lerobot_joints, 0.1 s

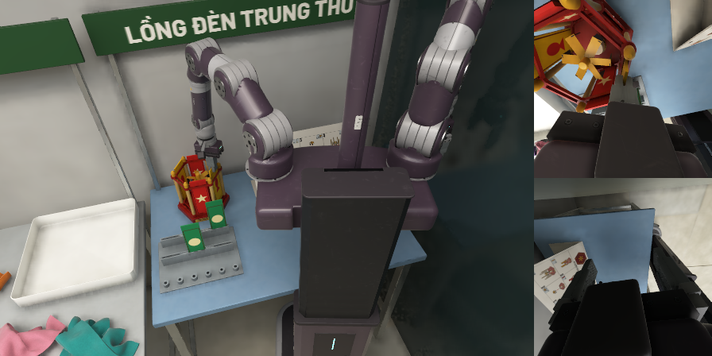R joints 32 12 19 138 1 12 35, 260 -310 379, 0 0 -100, -93 -38 0, 94. L joints 39 54 22 92 0 14 -54, 359 428 208, -1 -1 -100, -26 -97 1, 3. Torso joints 964. Base. Camera -679 137 1140, 72 6 -69, 4 -100 -5
{"right_j1.pos": 31.6, "right_j2.pos": 12.1, "right_j3.pos": 18.6, "right_j4.pos": 137.6, "right_j5.pos": 0.6, "right_j6.pos": 11.6, "right_j7.pos": 35.5, "right_grip.pos": 100, "left_j1.pos": 38.8, "left_j2.pos": 53.6, "left_j3.pos": 21.8, "left_j4.pos": 91.7, "left_j5.pos": 0.2, "left_j6.pos": 13.8, "left_j7.pos": -53.8, "left_grip.pos": 3, "t1.pos": 963.5, "forward.pos": 0.0, "left.pos": 0.0, "turn_left.pos": 0.0}

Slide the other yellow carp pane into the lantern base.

{"right_j1.pos": 31.6, "right_j2.pos": 12.1, "right_j3.pos": 18.6, "right_j4.pos": 137.6, "right_j5.pos": 0.6, "right_j6.pos": 11.6, "right_j7.pos": 35.5, "right_grip.pos": 100, "left_j1.pos": 38.8, "left_j2.pos": 54.0, "left_j3.pos": 21.7, "left_j4.pos": 91.2, "left_j5.pos": 0.2, "left_j6.pos": 13.9, "left_j7.pos": -53.7, "left_grip.pos": 0, "t1.pos": 963.5, "forward.pos": 0.0, "left.pos": -0.1, "turn_left.pos": 0.0}
